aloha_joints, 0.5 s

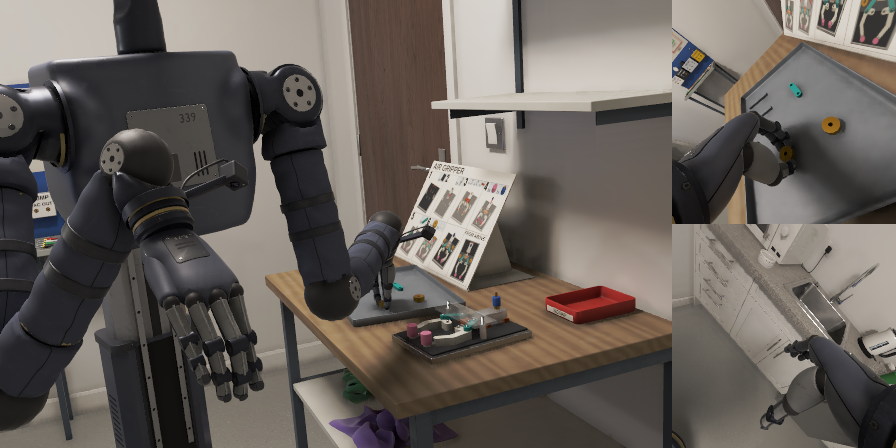R joints 27 13 -25 130 8 -115 30, 469 -133 262, 0 0 -100, 100 0 0, 96, tips 15 -12 123, 21 106 124, 4 106 125, -13 107 122, -28 104 102. L joints 15 -1 119 110 -33 -70 34, -106 553 19, 0 0 -100, 91 -42 0, 17, tips 15 -30 124, 24 -62 125, 6 -63 125, -10 -43 56, -22 -42 51. Torso joints 795. Base. Camera 1059 -403 524, -79 57 -20, 60 80 -9
[0.259, -0.025, 2.084, 1.919, -0.577, -1.221, 0.600, 0.18, 0.015, -0.030, 0.124, 0.024, -0.062, 0.125, 0.006, -0.063, 0.125, -0.010, -0.043, 0.056, -0.022, -0.042, 0.051, 0.471, 0.230, -0.430, 2.271, 0.146, -2.010, 0.530, 1.00, 0.015, -0.012, 0.123, 0.021, 0.106, 0.124, 0.004, 0.106, 0.125, -0.013, 0.107, 0.122, -0.028, 0.104, 0.102, 0.795, 0.000, 0.000, 0.000]

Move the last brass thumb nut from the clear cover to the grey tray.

[0.259, -0.023, 2.084, 1.919, -0.577, -1.223, 0.599, 0.25, 0.015, -0.026, 0.124, 0.024, -0.066, 0.126, 0.006, -0.068, 0.126, -0.011, -0.043, 0.055, -0.021, -0.041, 0.051, 0.471, 0.230, -0.430, 2.271, 0.145, -2.010, 0.530, 1.00, 0.015, -0.012, 0.123, 0.021, 0.106, 0.124, 0.004, 0.106, 0.125, -0.013, 0.107, 0.122, -0.028, 0.104, 0.102, 0.795, 0.000, 0.000, 0.000]
